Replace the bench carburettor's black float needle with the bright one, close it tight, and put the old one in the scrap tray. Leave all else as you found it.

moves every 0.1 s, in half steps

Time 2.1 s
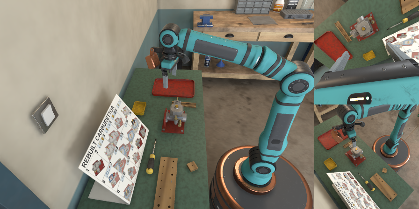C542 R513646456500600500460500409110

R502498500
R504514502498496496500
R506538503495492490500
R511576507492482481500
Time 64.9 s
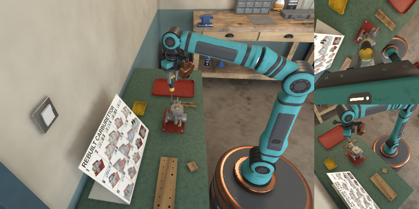C542 R516652463500600500583500555031

R500498500500628500500
R500498500500632500500
R500496500500632500500
R500496500500632500500
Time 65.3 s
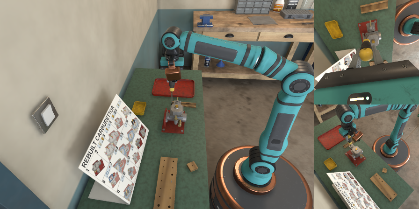C542 R516652464500600500598500480031

R500498500500632500500
R502498500500634502500
R502498502500634502500
R502496502500634502500
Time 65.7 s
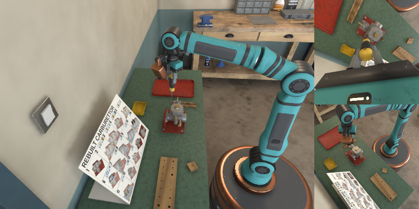C542 R515652464500600500553500415031

R502498502500634500500
R502498502500634500500
R502498502500634500500
R502496502500624500500
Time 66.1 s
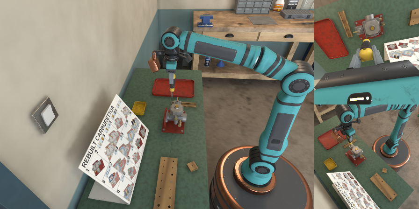C542 R515652464500600500476500403031

R502496500500604500500
R504498500502574500500
R504504500502542500500
R504506500
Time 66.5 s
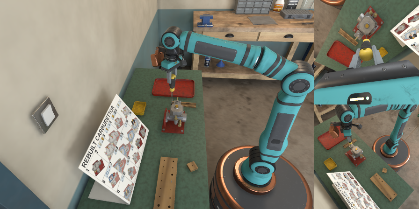C542 R516653464500600500431500428031

hold
hold
hold
R502498498500454500500
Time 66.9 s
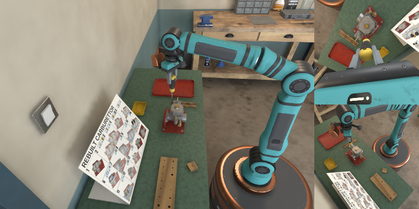C542 R516654464500600500430500429031

R500498498500410500500
R500498498500374500500
R500498498498368500500
R502498498498366500500
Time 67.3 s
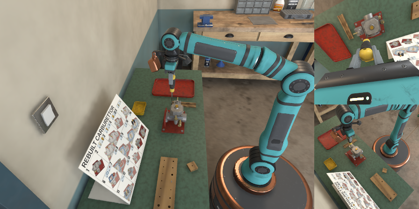C542 R515654464500600501484501401031

R502498498498366500500
R504498496498364500500
R504498498498364500500
R504498498498364500500
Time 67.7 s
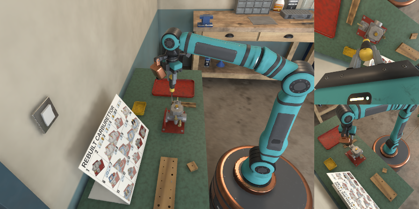C542 R515654464500600500553500415031

R504498498500366500500
R504498498500366498500
R504498498500366500500
R504498500500364498500
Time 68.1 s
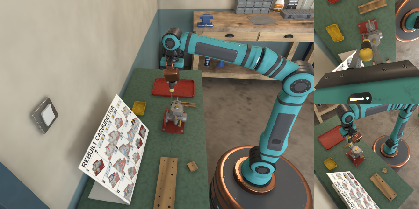C542 R516654463499600500598501480031

R504498500500364500500
R504498500500366500500
R504496500500394500500
R502490500500438500500
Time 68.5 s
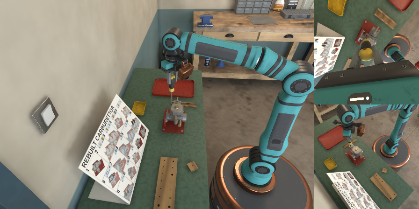C542 R516653464499600500577501563031

R502488500500500500500
R502488498500556500500
R502494498500598500500
R500498498500620500500
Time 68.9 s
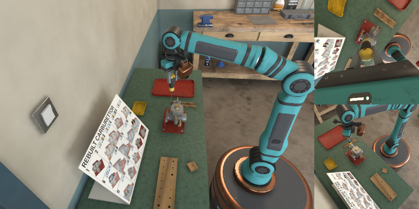C542 R516652463500600500588500548031

R500498500500630500500
R500498500500632500500
R500498500500634500500
R500498500500632500500
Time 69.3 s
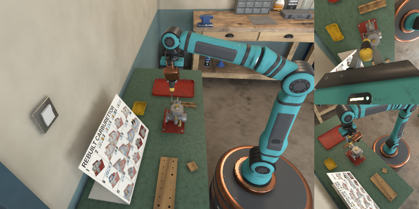C542 R515652463500600500596500472031

R500498502500634502500
R502496502500634502500
R502496502500634502500
R502496500500632500500
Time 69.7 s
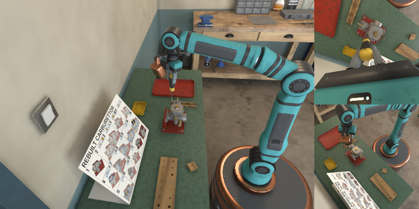C542 R515652464500600500554500416031

R502498502500632500500
R502498502500634500500
R504498502500634500500
R504496500500624500500
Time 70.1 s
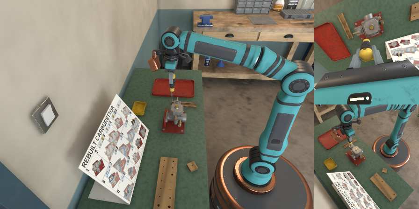C542 R515652464500600500467500406031

R504496500500604500500
R502498500502576500500
R502504500502542500500
R502506500
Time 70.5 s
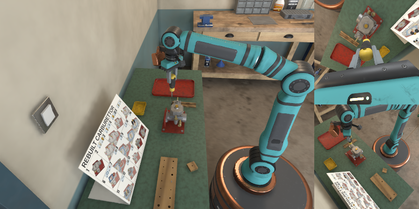C542 R515652464500600500425500434031

R502504500
R502500500500500500500
hold
hold
R502498500500456500500
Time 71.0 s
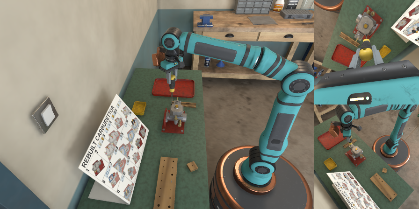C542 R515653464500600500424500435031

R502498498500410500500
R500498498500372500500
R500498498500366500500
R502498498498364500500
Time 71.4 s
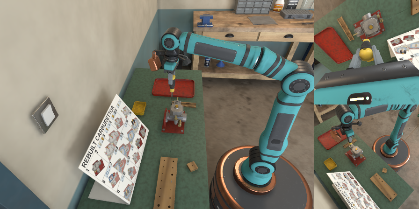C542 R515653464500600501476501403031

R502498498498364500500
R504498496498364500500
R504498496500364500500
R504498498500364500500
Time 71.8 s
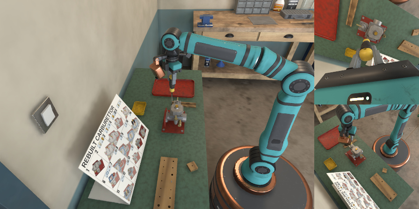C542 R515653464500600500546500411031

R504498498498364500500
R504498500498364498500
R504498498500364498500
R504498498500364500500
